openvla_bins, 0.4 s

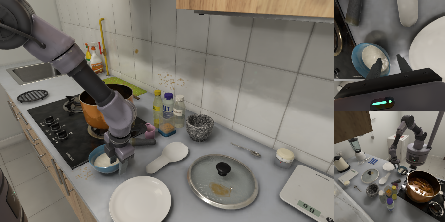R -182 200 745, -19 74 65, 67 58 -46, 48. Camera 588, 0 -87 -50

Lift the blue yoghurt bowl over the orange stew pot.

128 129 128 128 128 128 18
